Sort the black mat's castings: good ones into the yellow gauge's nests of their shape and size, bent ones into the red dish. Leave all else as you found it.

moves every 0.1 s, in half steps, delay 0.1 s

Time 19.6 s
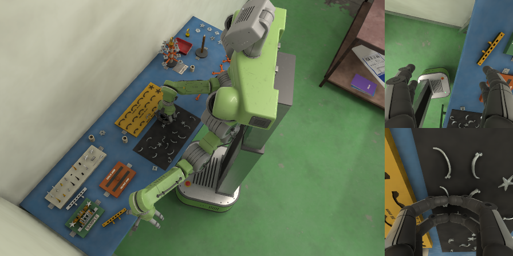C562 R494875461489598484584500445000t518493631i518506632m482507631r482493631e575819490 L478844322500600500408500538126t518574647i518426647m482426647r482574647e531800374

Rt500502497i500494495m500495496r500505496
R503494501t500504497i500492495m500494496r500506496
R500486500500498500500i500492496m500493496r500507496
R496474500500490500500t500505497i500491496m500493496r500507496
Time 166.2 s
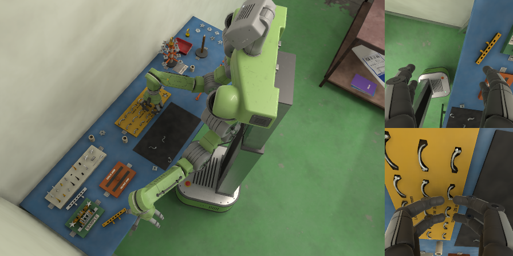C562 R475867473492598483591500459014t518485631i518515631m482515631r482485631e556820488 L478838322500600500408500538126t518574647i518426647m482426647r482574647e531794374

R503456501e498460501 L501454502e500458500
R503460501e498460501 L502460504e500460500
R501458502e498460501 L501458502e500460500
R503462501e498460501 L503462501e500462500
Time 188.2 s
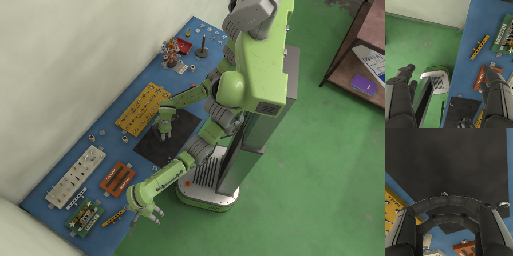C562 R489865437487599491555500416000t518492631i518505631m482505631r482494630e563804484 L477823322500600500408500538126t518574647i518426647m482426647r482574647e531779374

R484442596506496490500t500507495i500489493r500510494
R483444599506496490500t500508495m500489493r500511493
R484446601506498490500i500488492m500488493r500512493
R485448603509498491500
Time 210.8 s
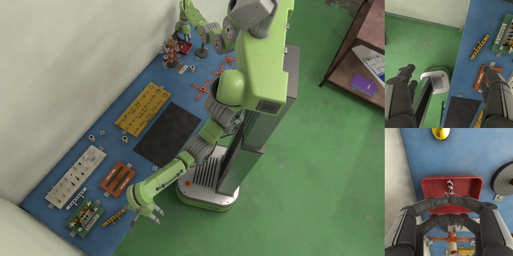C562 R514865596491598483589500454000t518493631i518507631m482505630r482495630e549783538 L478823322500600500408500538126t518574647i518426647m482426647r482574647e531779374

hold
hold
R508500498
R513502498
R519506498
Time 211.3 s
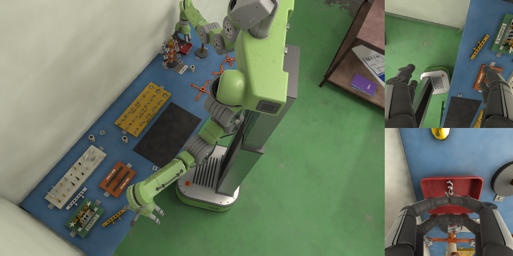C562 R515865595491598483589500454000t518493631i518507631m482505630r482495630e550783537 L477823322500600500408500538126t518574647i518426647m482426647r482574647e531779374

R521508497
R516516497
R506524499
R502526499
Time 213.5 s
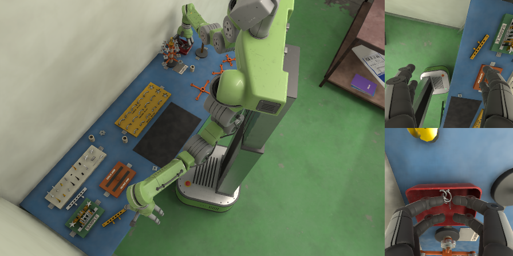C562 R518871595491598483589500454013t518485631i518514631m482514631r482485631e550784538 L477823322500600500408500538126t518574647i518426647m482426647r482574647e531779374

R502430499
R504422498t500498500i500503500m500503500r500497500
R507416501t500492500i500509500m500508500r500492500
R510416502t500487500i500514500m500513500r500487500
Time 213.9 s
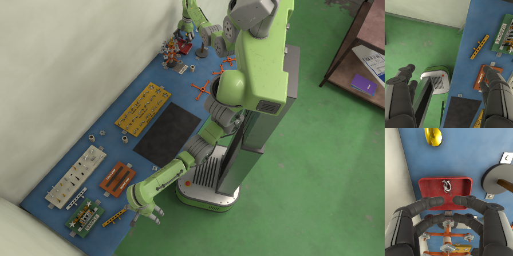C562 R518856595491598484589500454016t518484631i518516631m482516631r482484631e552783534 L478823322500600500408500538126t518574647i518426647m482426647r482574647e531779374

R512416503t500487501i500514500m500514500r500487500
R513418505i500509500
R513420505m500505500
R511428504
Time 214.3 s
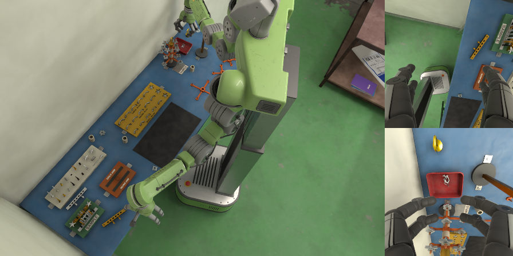C562 R520841596491598484589501454043t518470631i518529631m482529631r482471631e553779534 L478823322500600500408500538126t518574647i518426647m482426647r482574647e531779374

R507440501t500500499
R504454500
R504470498
R502480499
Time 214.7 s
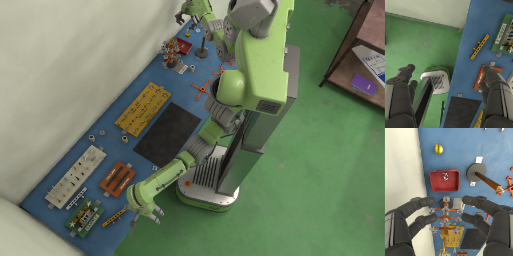C562 R521827597491598483589500454045t518469631i518531631m482531631r482470631e553773535 L478823322500600500408500538126t518574647i518426647m482426647r482574647e531779374

hold
hold
hold
hold
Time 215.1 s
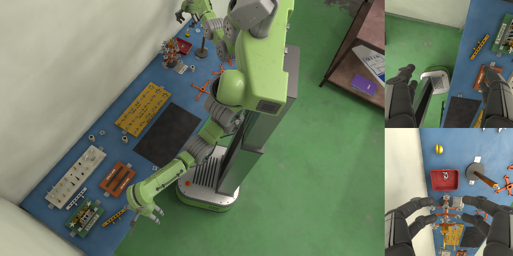C562 R521826597491598483589500454045t518469631i518531631m482531631r482470631e553773535 L477823322500600500408500538126t518574647i518426647m482426647r482574647e531779374

hold
hold
hold
hold
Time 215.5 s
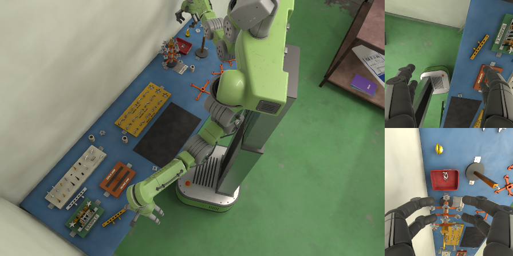C562 R521826597491598483589500454045t518469631i518531631m482531631r482470631e553773535 L478823322500600500408500538126t518574647i518426647m482426647r482574647e531779374

hold
hold
hold
hold
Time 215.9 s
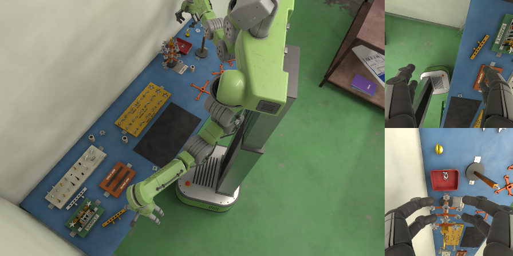C562 R521826597491598483589500454045t518469631i518531631m482531631r482470631e553773535 L478823322500600500408500538126t518574647i518426647m482426647r482574647e531779374

done
